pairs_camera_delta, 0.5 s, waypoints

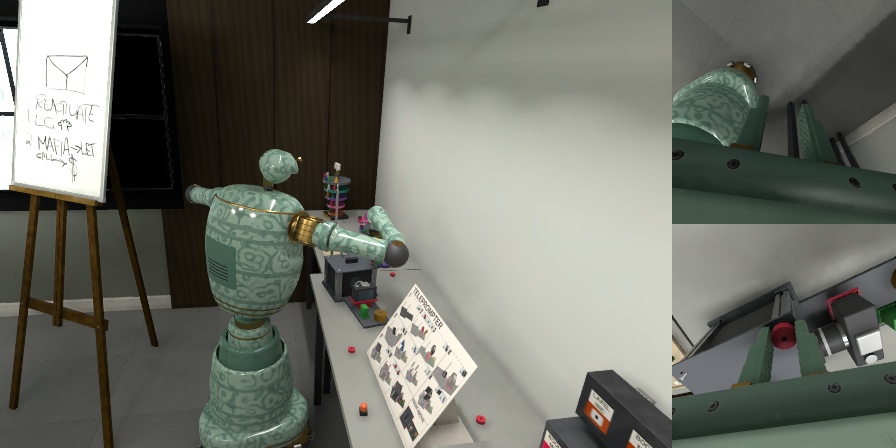R 163 166 1785, -4 94 35, 12 35 -93, 24. L -410 111 2156, -5 94 34, 77 -18 62, 32. Base. Camera 919, 4 -94 -35

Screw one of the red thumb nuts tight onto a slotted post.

R: position x=-2 y=-1 z=+0 rotation rx=-2.5 ry=+55.8 rz=+20.5 grip=-11 | L: position x=+0 y=+0 z=+0 rotation rx=+0.1 ry=+0.0 rz=-0.1 | base forward=+0 left=+0 turn_left=+0.0
